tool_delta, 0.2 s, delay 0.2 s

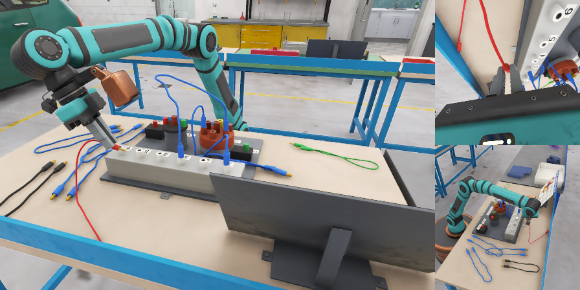R -260 306 544, 44 90 -1, 2 0 100, 11. Base. Camera 485, 0 50 87, 100 0 0

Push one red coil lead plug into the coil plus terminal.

R477603417493546475489
